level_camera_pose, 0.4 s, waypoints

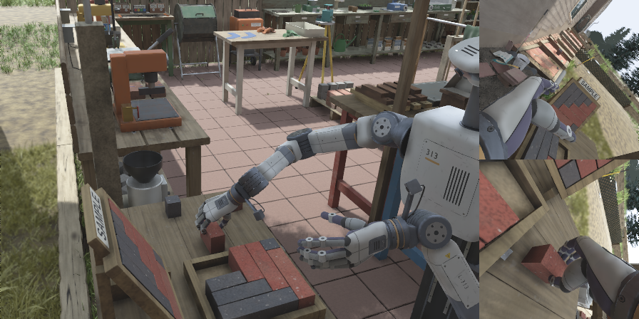R -58 813 1113, -17 91 37, -91 0 -42, 44, tips 16 19 124, 21 77 125, 4 77 125, -13 73 122, -28 74 109. L 174 510 700, -84 16 52, 52 -4 85, 96, tips 15 12 123, 21 -106 124, 4 -106 125, -13 -107 122, -28 -104 102. Base. Camera 887, 2 45 89, 100 -4 0
R486703528483591537409500458044t500500500i500500500m500500500r500500500l500500500 L543628425416516552552496585096t500500500i500500500m500500500r500500500l500500500 B500500500

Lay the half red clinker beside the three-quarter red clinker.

R487681522483591537409500458029t503541484i499471492m500482495r501491498l500498500 L544627425416516552552497585096
